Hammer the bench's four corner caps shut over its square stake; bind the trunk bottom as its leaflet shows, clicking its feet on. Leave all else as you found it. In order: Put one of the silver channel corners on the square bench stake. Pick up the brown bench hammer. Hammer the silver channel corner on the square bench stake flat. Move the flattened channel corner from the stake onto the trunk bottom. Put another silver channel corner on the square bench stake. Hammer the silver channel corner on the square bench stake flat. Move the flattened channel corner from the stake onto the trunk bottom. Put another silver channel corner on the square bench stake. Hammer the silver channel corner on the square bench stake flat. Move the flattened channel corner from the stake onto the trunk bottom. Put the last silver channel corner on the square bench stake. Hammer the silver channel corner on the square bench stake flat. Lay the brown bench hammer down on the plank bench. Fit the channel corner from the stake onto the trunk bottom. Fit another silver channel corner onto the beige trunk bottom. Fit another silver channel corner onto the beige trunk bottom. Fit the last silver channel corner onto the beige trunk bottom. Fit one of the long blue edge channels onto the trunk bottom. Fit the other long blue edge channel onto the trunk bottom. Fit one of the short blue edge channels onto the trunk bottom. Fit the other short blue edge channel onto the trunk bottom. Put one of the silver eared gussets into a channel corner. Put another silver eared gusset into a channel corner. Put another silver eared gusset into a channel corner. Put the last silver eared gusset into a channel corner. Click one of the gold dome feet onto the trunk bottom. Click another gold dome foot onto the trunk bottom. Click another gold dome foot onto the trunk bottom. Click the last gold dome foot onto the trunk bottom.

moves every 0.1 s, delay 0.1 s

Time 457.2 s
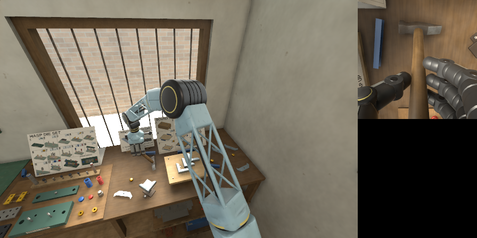C533 R430673417500600500522500403022t500478675i530517677m500523678r470519677e503545350 E488533

R473522493500499500500m500497499
R475525494t500501500m500497499
R477527494500499501500m500496499
R480529494501499501500
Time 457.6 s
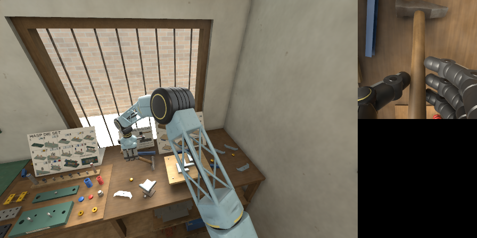C533 R418684413501600499523499403023t500477676i530519678m500523678r470521678e493554353 E488533

R483529495
R486528495
R489524497m500498500
R493519498
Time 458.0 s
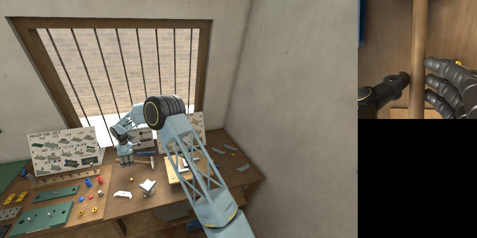C533 R411696411500600500524500403022t500476676i530519678m500522678r470521678e487561356 E488533

R496515498
R497513499
R497513500t500501500
R497514500m500499500
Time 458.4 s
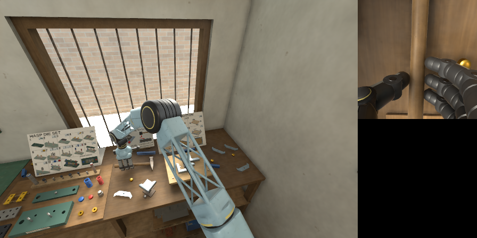C533 R409701411500600500524500403023t500476676i530520678m500522678r470522678e485564357 E488533

R498514499
R498513499i500501500
R499511499
hold
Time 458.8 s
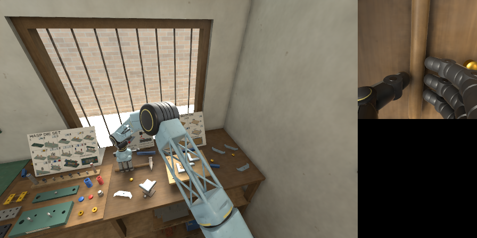C533 R408707411500600500524500403021t500477676i530520678m500521678r470521678e483568358 E488533

Rt500497500i500503500m500503500r500503500
Rt500493499i500507500m500507499r500507500
Rt500489499i500510500m500511499r500510500
Rt500489500i500510500m500510500r500510500
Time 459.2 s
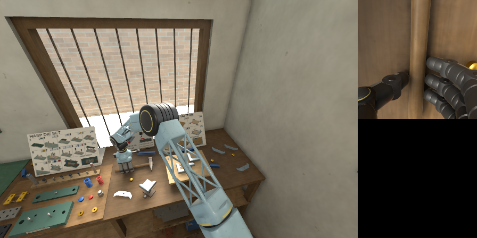C533 R408709410500600500524500403030t500472676i530526678m500526678r470526678e483568358 E488533

Rt500494500i500506500r500506500
hold
Rm500501500
hold
R500496500
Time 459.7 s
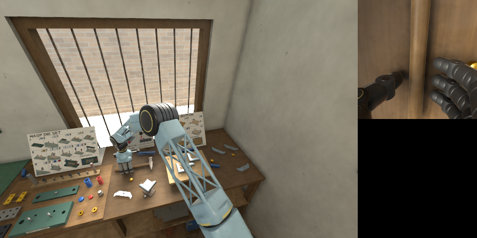C533 R408709410500600500524500403046t500465676i530533678m500534678r470534678e483568358 E488533

R500489500
R500482500e502490494
R500479500e503489494
R500480500e503490495
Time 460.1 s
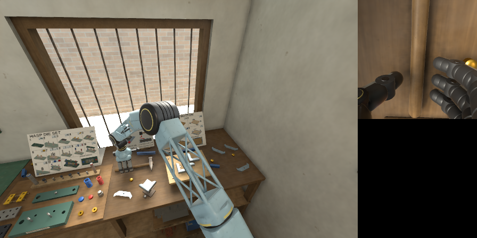C533 R407702410500600500524500403046t500464676i530533678m500534678r470534678e484565356 E488533

R501483500e504491496
R501488500e502495498
R500494500e501498499
hold
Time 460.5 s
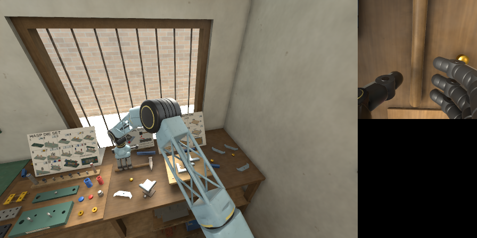C533 R407697410500600500524500403046t500464676i530533678m500534678r470534678e485562355 E488533

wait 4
R501500501
hold
hold
hold
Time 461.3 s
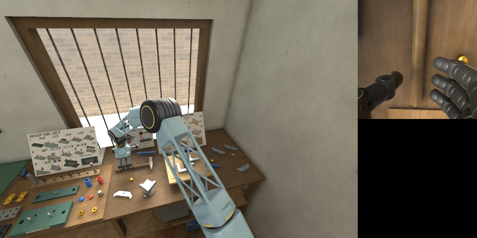C533 R408697411500600500524500403046t500464676i530533678m500534678r470534678e485562355 E488533

Ri500501500
Rt500491503i500513502m500508502r500512502
Rt500473506i500539503m500526505r500538503
Rt500455503i500573489m500542503r500573489
Rt500452497i500567483m500542498r500567483
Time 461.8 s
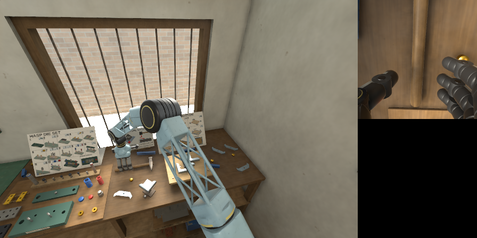C533 R408697411500600500524500403094t500442682i530573681m500558683r470572681e485562355 E488533

Rt500468496i500543482m500532495r500544482
Rt500484496i500518489r500520488
Rt500491497i500512491r500510493
Rt500496498i500509493r500508494
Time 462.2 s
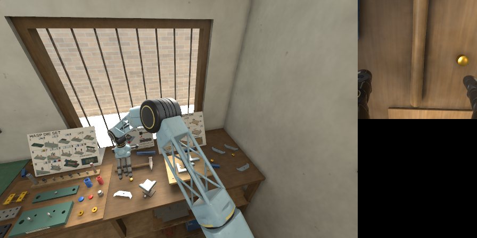C533 R408697411500600500524500403152t500411678i530616664m500589679r470617663e485562355 E488533

R500498500t500499498i500507494m500499499r500507495
R500486500t500504499m500495499
R501473499t500507500m500492500
R505462496500501500500t500509500m500491500
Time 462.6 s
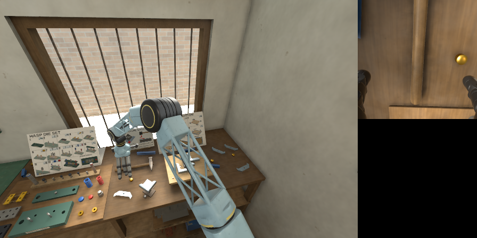C533 R408694411500600500524500403151t500411676i530624657m500586678r470625657e486561355 E488533

R510459492500503500500t500510500m500491500
R518462485499507500500t500509500m500490500
R525469478499510500500t500507499m500490500
R531480473500513499500t500506499m500489500
